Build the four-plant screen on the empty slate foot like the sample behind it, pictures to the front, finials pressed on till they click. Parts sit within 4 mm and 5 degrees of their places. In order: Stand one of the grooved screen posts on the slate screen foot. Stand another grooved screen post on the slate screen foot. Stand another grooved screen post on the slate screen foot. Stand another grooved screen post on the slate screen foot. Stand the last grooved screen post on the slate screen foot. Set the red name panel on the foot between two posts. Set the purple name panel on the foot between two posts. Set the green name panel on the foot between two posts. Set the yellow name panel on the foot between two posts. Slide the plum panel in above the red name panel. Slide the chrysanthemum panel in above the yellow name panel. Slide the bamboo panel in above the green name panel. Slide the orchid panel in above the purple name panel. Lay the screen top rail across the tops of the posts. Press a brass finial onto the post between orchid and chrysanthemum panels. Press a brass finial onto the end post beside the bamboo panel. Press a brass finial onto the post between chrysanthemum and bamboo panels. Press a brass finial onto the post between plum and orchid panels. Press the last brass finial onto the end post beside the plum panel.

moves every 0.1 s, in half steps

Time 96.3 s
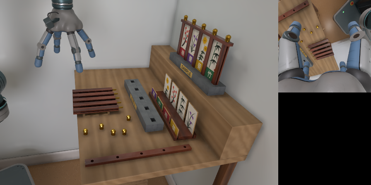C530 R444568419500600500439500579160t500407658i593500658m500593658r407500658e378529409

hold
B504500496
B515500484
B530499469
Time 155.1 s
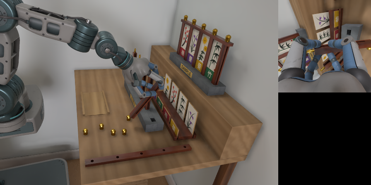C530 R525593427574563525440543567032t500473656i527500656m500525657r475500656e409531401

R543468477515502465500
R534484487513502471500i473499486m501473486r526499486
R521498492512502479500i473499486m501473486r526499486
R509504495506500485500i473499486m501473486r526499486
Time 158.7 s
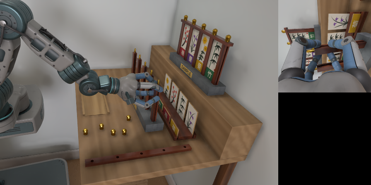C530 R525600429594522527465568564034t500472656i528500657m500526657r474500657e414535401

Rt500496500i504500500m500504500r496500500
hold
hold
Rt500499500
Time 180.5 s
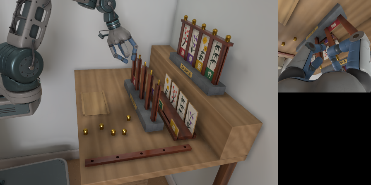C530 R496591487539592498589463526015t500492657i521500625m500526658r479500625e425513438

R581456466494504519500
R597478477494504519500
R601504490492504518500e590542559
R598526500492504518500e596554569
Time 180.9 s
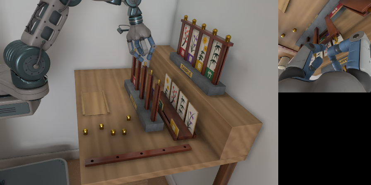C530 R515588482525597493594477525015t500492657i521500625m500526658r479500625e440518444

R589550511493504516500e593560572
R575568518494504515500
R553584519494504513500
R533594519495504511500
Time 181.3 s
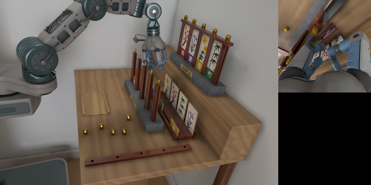C530 R529603486513599489597490523015t500492657i521500625m500526658r479500625e458531458

R519596513498502505500
R509594509499500502500
R501582503e512546492
R499570502e510538493
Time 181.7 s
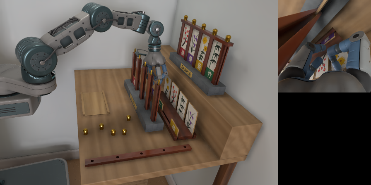C530 R530622487510599487597493523015t500492657i521500625m500526658r479500625e464541461

R500554500
R500534500
R500518500
hold
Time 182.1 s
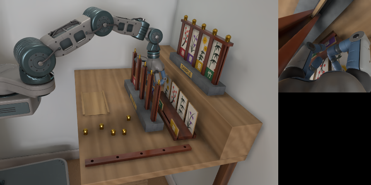C530 R531628487511599488597492523015t500492657i521500625m500526658r479500625e464545460

hold
hold
hold
R501508498501502503500
R499516497
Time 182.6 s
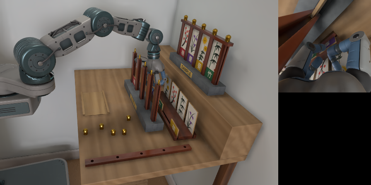C530 R531629487510599488597493522015t500492657i521500625m500526658r479500625e465545460

R501526498
R500528500
R499524502
R499516502
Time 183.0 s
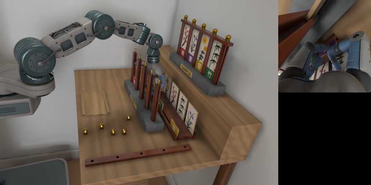C530 R531634487510599488597493522015t500492657i521500625m500526658r479500625e466548460

hold
hold
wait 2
R501500498
R502500496
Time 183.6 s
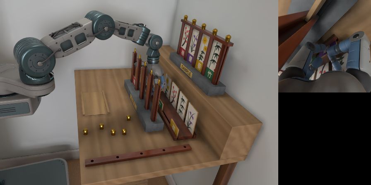C530 R531635487510599488597493522015t500492657i521500625m500526658r479500625e466548460

hold
hold
hold
Rt500508495m500494501
hold
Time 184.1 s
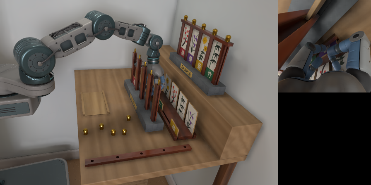C530 R531635487510599488597493522009t500496654i521500625m500524658r479500625e466548460

Rt500506496
Rm500494500
Rm500494500
Rt500501499
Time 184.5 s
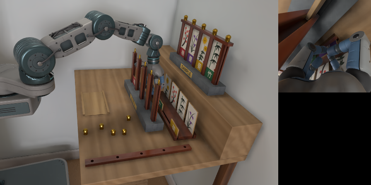C530 R531635487510599488597493522002t500499653i521500625m500520660r479500625e466548460

Rt500502498m500494500
Rt500503498
Rt500504497m500493499
Rt500505497
Rt500506497
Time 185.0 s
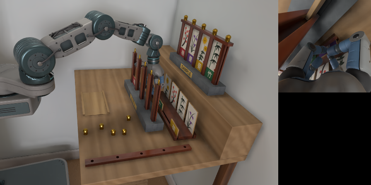C530 R531635487510599488597493522000t500500652i521500625m500519661r479500625e466548460

hold
hold
hold
R498500499
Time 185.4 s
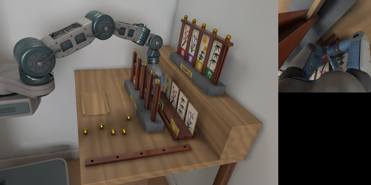C530 R531635487510599488597493522000t500501652i521500625m500520662r479500625e466548460

hold
hold
hold
R498492499
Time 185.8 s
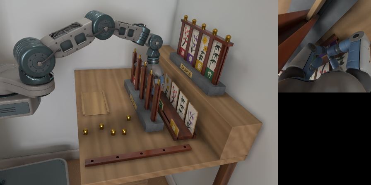C530 R531635487510599488597493522000t500501652i521500625m500520662r479500625e466548460

R498480499
R500460500
R500440500
R498422499
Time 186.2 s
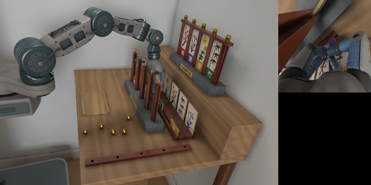C530 R531627486510599488597493522000t500502651i521500625m500519662r479500625e465544459

R495412498501498498500
R488404493501498492500e466454483
R477400488504496486500
R463398484506496481500
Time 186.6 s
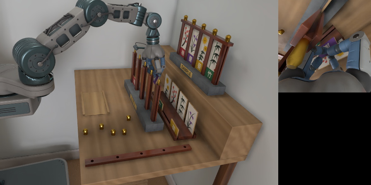C530 R528608485516598490596487524000t500502651i521500625m500519662r479500625e458534456

R454400486506494476500
R446402489507494475500
R442406492507494475500
R446418489505496478500
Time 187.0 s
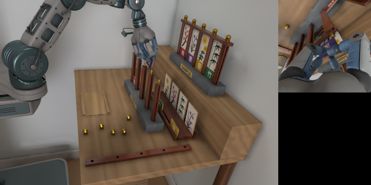C530 R518587483534594497591468527000t500502651i521500625m500519662r479500625e440519444

R450436489504496480500
R462464492504498486500
R473484492502498495500
hold
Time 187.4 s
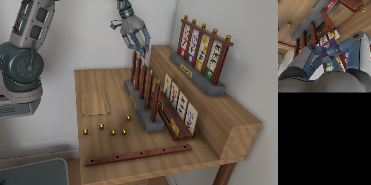C530 R510578481544590500586458528000t500502651i521500625m500519662r479500625e429513436

R498500499500500500500
hold
hold
R500504500
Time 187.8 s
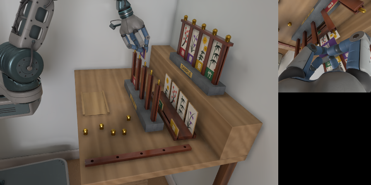C530 R509578481544590500586458528000t500502651i521500625m500519662r479500625e429513435

R502510501
R502520501
R502526501
R500526500
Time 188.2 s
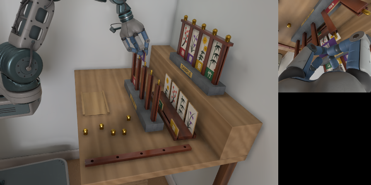C530 R510582481544590500586458528000t500502651i521500625m500519662r479500625e429514436

R500522500
R498518499
R500514500
R500512500
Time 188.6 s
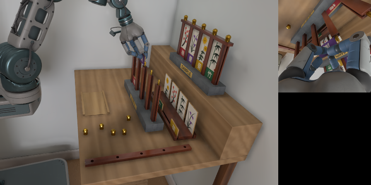C530 R510586481544590500586458527000t500502651i521500625m500519662r479500625e429514436

R500512500
R500508500
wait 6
R501498498
hold
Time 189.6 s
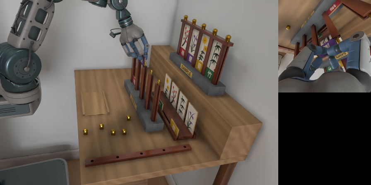C530 R510587481544590500586458528000t500502651i521500625m500519662r479500625e429514436

hold
hold
R499516502
R499534502
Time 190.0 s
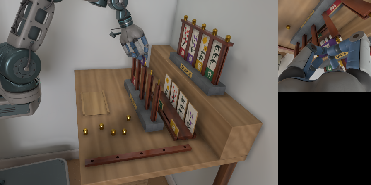C530 R510588481544590500586458528000t500502651i521500625m500519662r479500625e430515436

R499558502e506520507
R500576500
R501588498
R500594500
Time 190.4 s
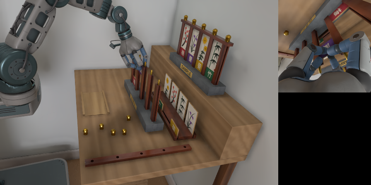C530 R510602481544590500587458527000t500502651i521500625m500519662r479500625e432519438

R498594499
R498590499
R498580499
R500564500
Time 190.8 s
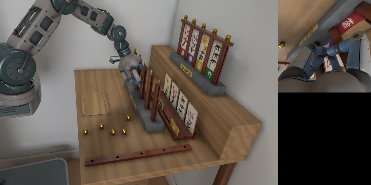C530 R510621481544590500587458527000t500502651i521500625m500519662r479500625e436525442

R500542500
R500524500
R500510500e500508500
Re495508496
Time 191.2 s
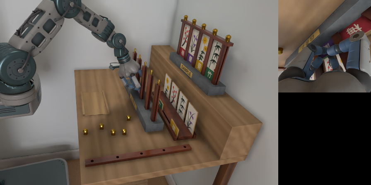C530 R510628481544590500586458527000t500503651i521500625m500519662r479500625e437528443

hold
hold
hold
Rt500487508m500505500
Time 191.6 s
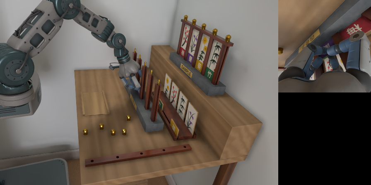C530 R510628481544590500586458528000t500503651i521500625m500519662r479500625e437528443

Rt500479511m500506500
Rt500477511
Rt500494502m500505499
Rt500506497m500505499
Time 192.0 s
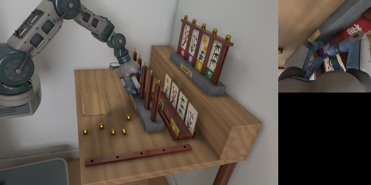C530 R510628481544590500586458528025t500481662i521500625m500525662r479500625e437528443

Rt500510495m500505499
Rt500507497m500502499
Rm500500498
Rm500499498
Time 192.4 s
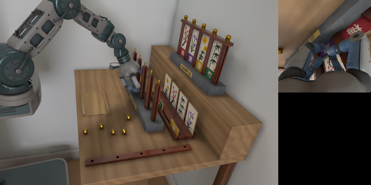C530 R510628481544590500586458528017t500492657i521500625m500528659r479500625e437528443

Rm500498498
Rm500498498
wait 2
R500490500
R498476499
R491452496499500502500
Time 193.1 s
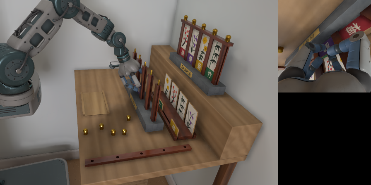C530 R510625481544590500586458528015t500492657i521500625m500526657r479500625e436527442

R480432491
R464418482500500504500
R452414470499502506500
R454410460499502508500
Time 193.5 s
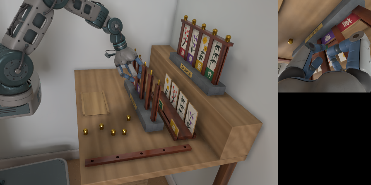C530 R503609477542591500588460527015t500492657i521500625m500526657r479500625e428518435

R467412451498502510500
R498416445499502513500
R531424444498502514500
R567442453497502516500
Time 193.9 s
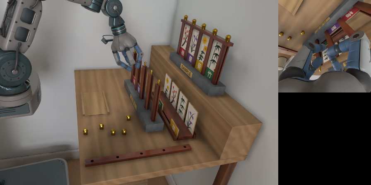C530 R501592466534594499591467527015t500492657i521500625m500526657r479500625e424512426

R590464465497504516500
R606494479497504516500
R607520490496504518500
R598548506496502518500e612566554
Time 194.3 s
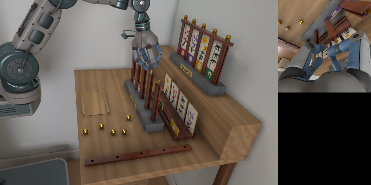C530 R521589461522598497595480525015t500492657i521500625m500526657r479500625e443519432

R583570519497502516500e605572555
R559588524498504514500e586574547
R541598527497504512500
R521602522498502510500
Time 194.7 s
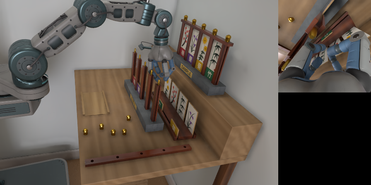C530 R534606465509599495597492523015t500492657i521500625m500526657r479500625e462534442

R511598516
R503586508
R499570502500500500500
R498548499
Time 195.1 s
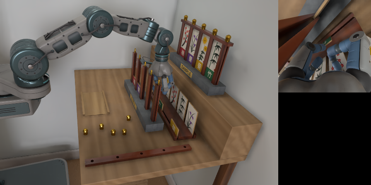C530 R535624467506600494597495523015t500492657i521500625m500526657r479500625e467542445

R501530498
hold
R500504500
hold
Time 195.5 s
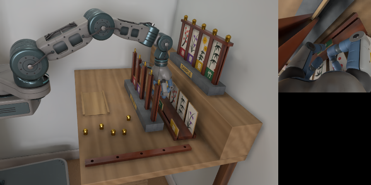C530 R535628467506600494597495523015t500492657i521500625m500526657r479500625e467544444

hold
hold
R500506500
R500516500
R500526500501502498500
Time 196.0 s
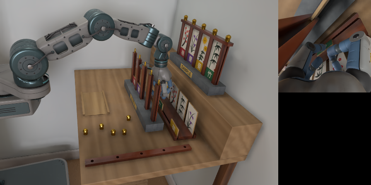C530 R535630467506600494597495523015t500492657i521500625m500526657r479500625e468544444

R500530500e500518496
R498524499
R500514500
R500506500
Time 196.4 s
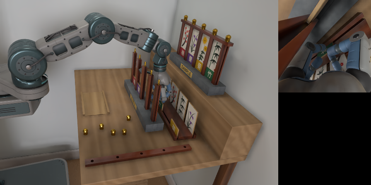C530 R535635467507600494597494522015t500492657i521500625m500526657r479500625e468547444

hold
R499500502
R500500500
R500500500
